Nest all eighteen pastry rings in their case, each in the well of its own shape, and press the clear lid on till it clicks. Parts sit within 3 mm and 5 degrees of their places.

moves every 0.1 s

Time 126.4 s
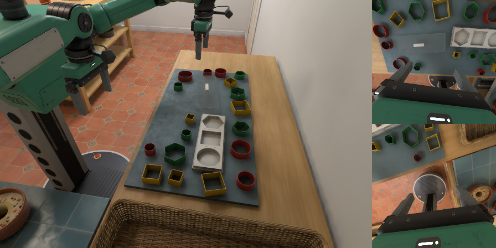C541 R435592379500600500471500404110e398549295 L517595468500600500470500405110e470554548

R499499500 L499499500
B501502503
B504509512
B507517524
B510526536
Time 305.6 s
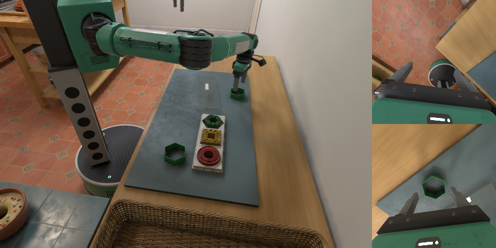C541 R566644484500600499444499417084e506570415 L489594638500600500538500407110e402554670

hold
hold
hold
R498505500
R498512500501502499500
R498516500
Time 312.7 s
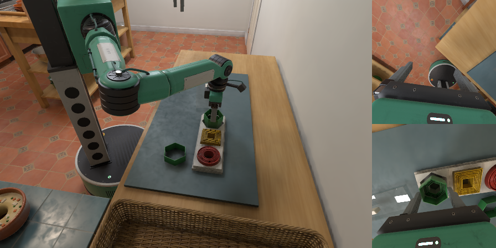C541 R529644428499600501483501401069e456578369 L489594638500600500538500407110e402554669

R499504500
R499504500
R499505500
R499505501
R499504501
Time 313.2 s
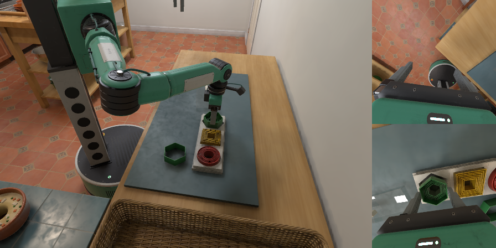C541 R529647428500600502484501401069e457578370 L489594638500600500538500407110e402554669

R499504500
R499504500
R499504500
R499504500
R499504500
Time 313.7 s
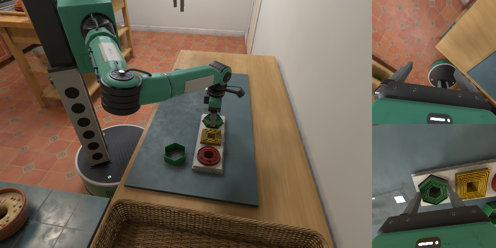C541 R529650428500600502483501401069e457578370 L489594638500600500538500407110e402554669

hold
hold
R499500500500500500523
hold
hold
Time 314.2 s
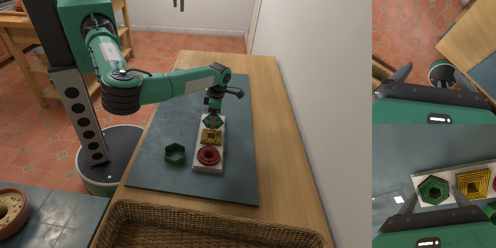C541 R529651428500600501483501401092e458578370 L489594638500600500538500407110e402554669

hold
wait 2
R499490501
R498482500
R494480495500501499500
R488481489500503500500
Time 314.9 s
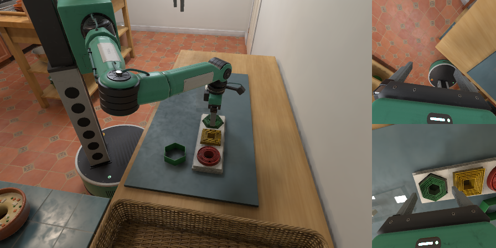C541 R528645427500600501483501401092e455578369 L489594638500600500538500407110e402554669

R480485480500504500500e474509491 Le501500500
R473490471500506500500
R468495466500507500500
R465498463499508500500
R465499462499508500500e451513494
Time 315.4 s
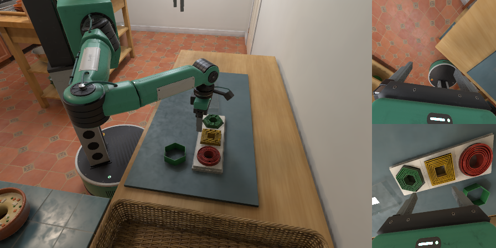C541 R514641411501600501471501404092e433584363 L489594638500600500538500407110e402554669

R465499462499508500500e451513497
R465499462499508501500e452509499
R465499463499507501500e455508502
R468502467499507500500e459507504
R473505472500506500500e467504505
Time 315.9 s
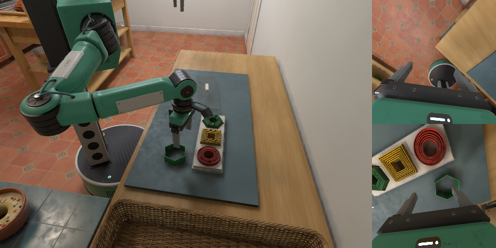C541 R496642391501600500458500409092e406590363 L489594638500600500538500407110e402554669

R481506480500504500500e478502504
R488505488
R494503495499501500500
hold
hold
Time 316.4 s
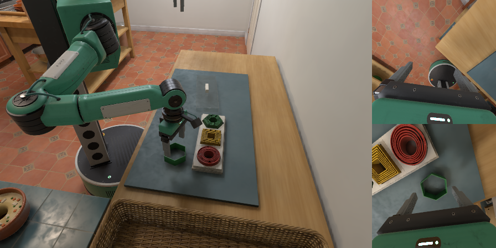C541 R490644385501600500454500411092e399590365 L489594638500600500538500407110e402554669

hold
hold
R499505500500501501500
R499512500501502501500
R499516500
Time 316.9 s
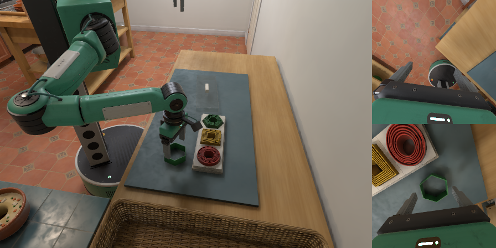C541 R490648385499600500453500412092e400590365 L489594638500600500538500407110e402554669

R498516500500501500500e499503500
R498513500e501506501
R499509500e501503500
R499504500
hold
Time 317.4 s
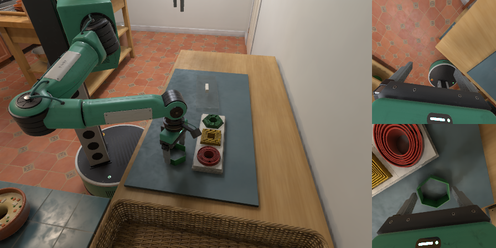C541 R490653385499600500452500412092e400591365 L489594638500600500538500407110e402554669

hold
hold
R499499500500500500480
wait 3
R499499501
R499499501500500499493
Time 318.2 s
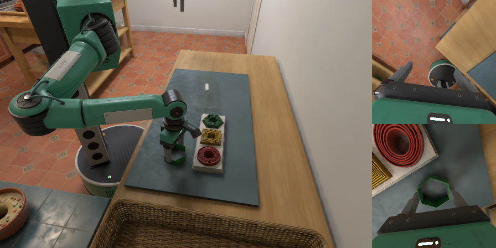C541 R490653385499600500452500412077e400591365 L489594638500600500538500407110e402554669

R499499500500500500504
R499499500500500500500
hold
hold
hold
R499492500
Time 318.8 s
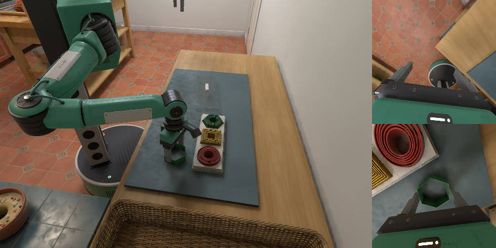C541 R490653385499600500452500412077e400591365 L489594638500600500538500407110e402554669

R499484500
R499477501e501500500
R500473502e502499499
R504474506500499500500e508498498
R510479512500497500500e517498497
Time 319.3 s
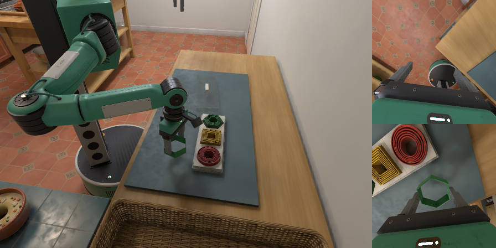C541 R491642386500600500453500412077e400590364 L489594638500600500538500407110e402554669

R519486521500495500500e527495495
R526494529500494500500e539494495
R530497534500493500500e545493496
R532498537500492499500e547492498
R533499538500492499500e551490501
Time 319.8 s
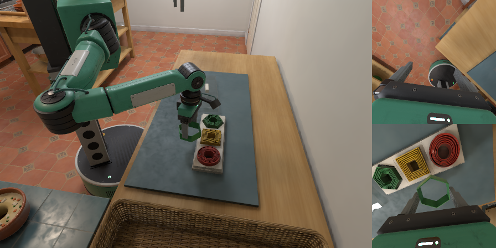C541 R505638401500600500464500407077e421587362 L489594638500600500538500407110e402554669

R532499538500492499500e552488504
R532499537501491499500e551488507
R532500536501492499500e550489510
R530504534500493499500
R525508529500494500500
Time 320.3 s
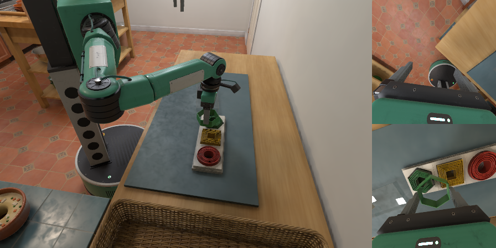C541 R523639421500600500478500402077e448580366 L489594638500600500538500407110e402554669

R516508520500495500500
R509506513500497499500
R504503506
R502501503501499499500
hold
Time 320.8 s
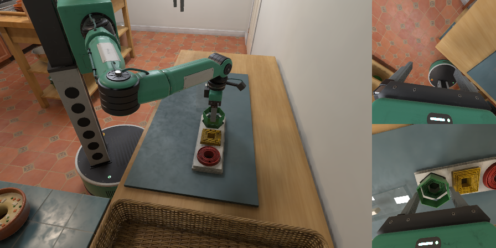C541 R529643428501600500483500401077e456578369 L489594638500600500538500407110e402554670

R499499501500500500500
hold
hold
hold
R498500499500500501500
R498502499500500502500
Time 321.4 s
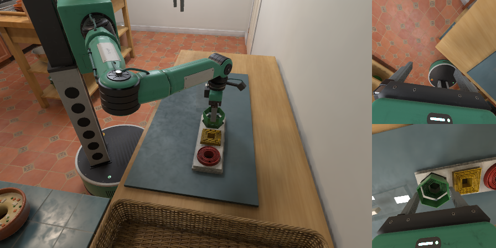C541 R529643428500600500483500401077e457578369 L489594638500600500538500407110e402554669

R498503500
R499504500
R499504500
R499505500
R499505500
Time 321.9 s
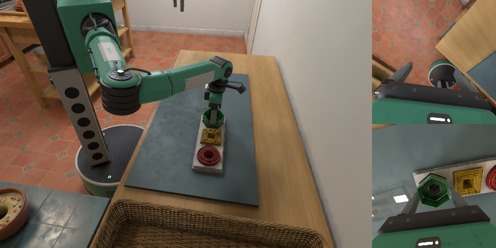C541 R529646428499600500483500401077e457578370 L489594638500600500538500407110e402554669

R499504500
R499504500
R498505500
R499505500
R499504500
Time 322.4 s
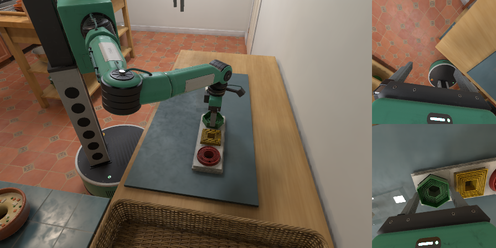C541 R529649428499600500483500401077e458578370 L489594638500600500538500407110e402554669

R499504501
R499504501
R499504500
R499504500
R499502500
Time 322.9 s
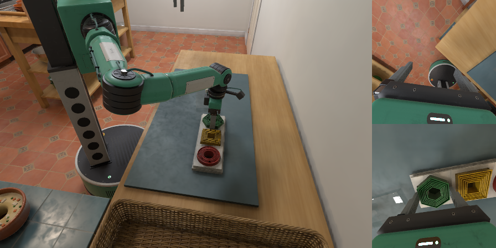C541 R529652428498600500483500401077e458578370 L489594638500600500538500407110e402554669

hold
hold
R499499500500500500510
hold
hold
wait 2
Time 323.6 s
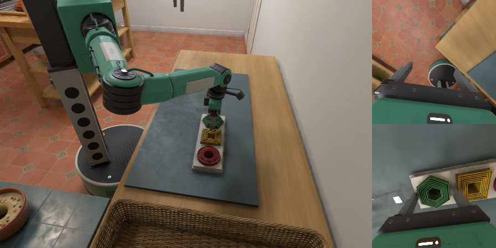C541 R529652428498600500483500401087e458578370 L489594638500600500538500407110e402554669

hold
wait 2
R499492501
R499484502
R499480505500502500500
R498480509500506500500
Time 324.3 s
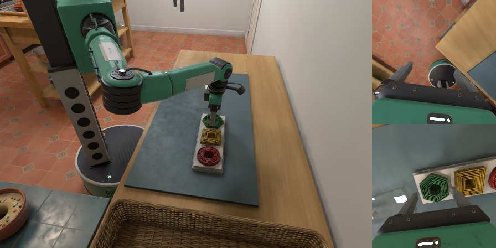C541 R529646429499600500481500402087e458578370 L489594638500600500538500407110e402554669

R499481516500510500500
R499485521499514500500
R499491525499517500500
R498496527500518499500
R498499528500518499500
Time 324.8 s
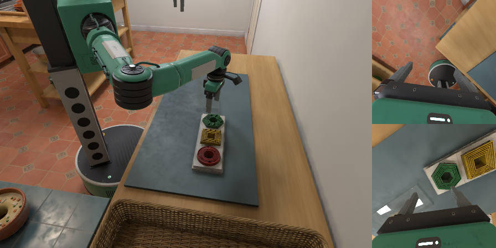C541 R528641441499600500453499412087e465576373 L489594638500600500538500407110e402554669

R498499527500518500500
R498499527500518500500
R498499527500518499500e519494513
R498499527500518499500e519492513
R498499527501518499500
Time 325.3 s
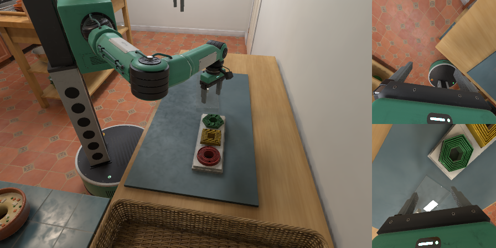C541 R528641456500600500426500433087e475574379 L489595638500600500538500407110e402554670

R498499527501519500500
R498499527500518500500
R498499527500518500500
R498499527500518499500
R499499527500518499500
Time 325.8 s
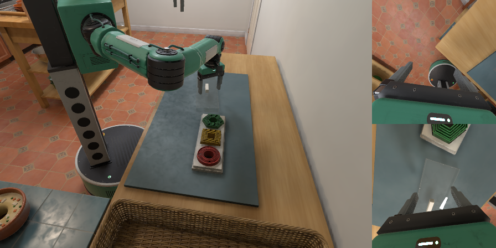C541 R527641471500600500407500462087e485572388 L489594638500600500538500407110e402554669

R498499527500518500500
R498499527500518500500
R498499526500518499500e519493522
R498500524500517499500
R499500521500514500500
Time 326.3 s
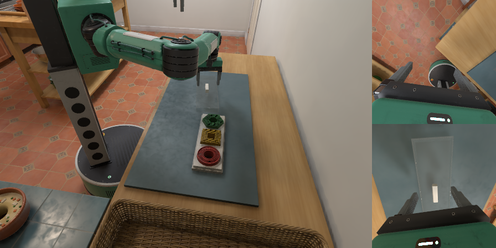C541 R527641485500600499400500495087e495569398 L489594638500600500538500407110e402554669

R499502515501510500500
R499502508501506500500
R498501503
hold
hold
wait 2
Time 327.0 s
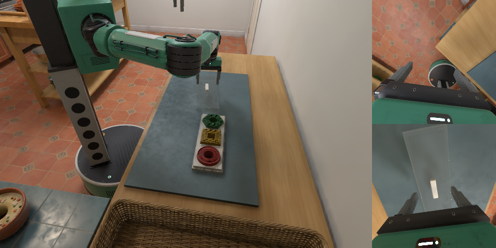C541 R527642488500600500400500503087e498569402 L489594638500600500538500407110e402554669

R499505500500501500460
R498511500500502499460
R498515500500501499460
R499516500500501500471
R499514500
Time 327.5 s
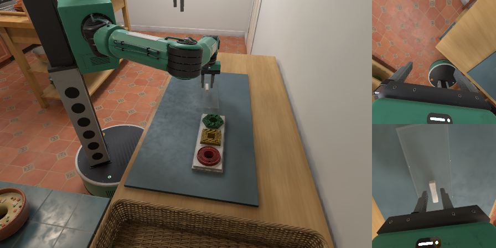C541 R526649489500600500400500505032e499572402 L489594638500600500538500407110e402554669

R499509500
R499504500
hold
hold
R499499500500500500468
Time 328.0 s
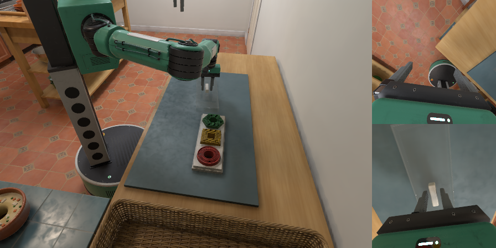C541 R526651489500600500400500505032e499573403 L489594638500600500538500407110e402554669

hold
hold
hold
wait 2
R499493499
R499485499
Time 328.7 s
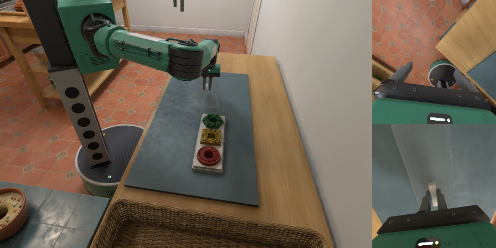C541 R526651488500600500400500505015e499572403 L489594638500600500538500407110e402554669

R499476500500500499500
R499471499
R499472493
R499478483e489492487
R498487470500501500500
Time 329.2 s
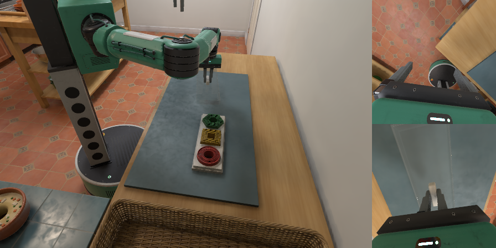C541 R526638485501600500400501505015e495568398 L489594638500600500538500407110e402554669

R498495458500502500500
R498499451500502500500
R498499448500502500500
R498498447500502500500
R498498446499502500500
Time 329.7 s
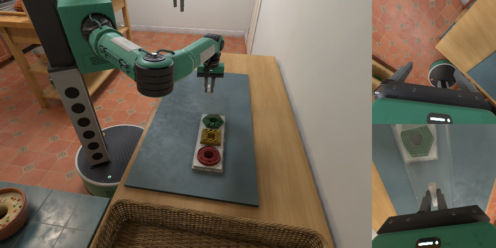C541 R526637459501600501400501508015e476573380 L489594638500600500538500407110e402554669

R498499446499503500500
R498499447
R497499447500502500500
R497498447500502500500
R498498447499503500500
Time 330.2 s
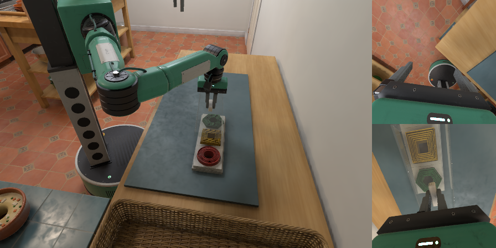C541 R525637429501600501401501512015e454579368 L489594638500600500538500407110e402554669

R498499448e472510491 Le503500499
R498502453499502500500
R498505460500502500500
R498506472
R498505484
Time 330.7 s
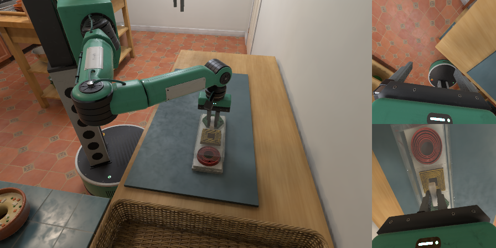C541 R525639406500600501401500516015e441582365 L489594638500600500538500407110e402554669

R499502492499501500500
R499500497
R499499499
hold
hold
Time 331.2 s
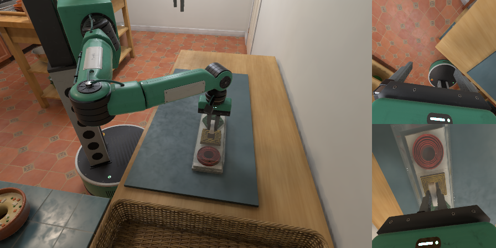C541 R525640403500600500401500517015e440582364 L489594638500600500538500407110e402554669

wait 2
R499499501
R498501502
R498502501
R498503501
R498504500
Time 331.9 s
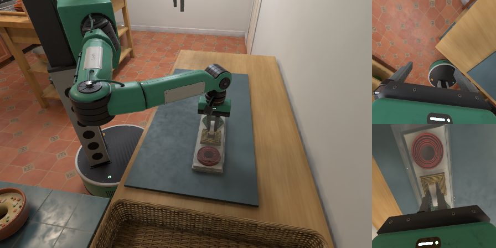C541 R525642404500600500401500517015e440582364 L489594638500600500538500407110e402554669

R499504500
R499504500
R499504501
R499504501
R499504501
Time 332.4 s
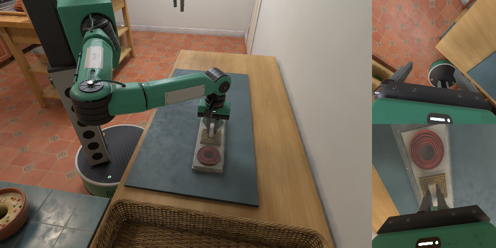C541 R525645404500600500401500517015e440582364 L489594638500600500538500407110e402554669

R499503500501500499500
R499503500
R498504500e502502501
R499504501e503503501
R499501501
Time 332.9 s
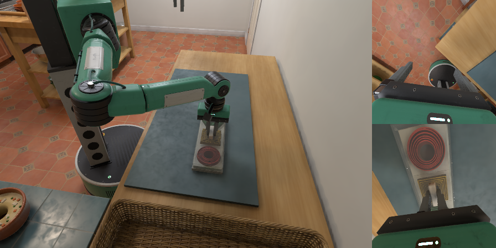C541 R525648404501600500401500517015e440583364 L489594638500600500538500407110e402554669

hold
hold
R499502501
R499505501
R499507501
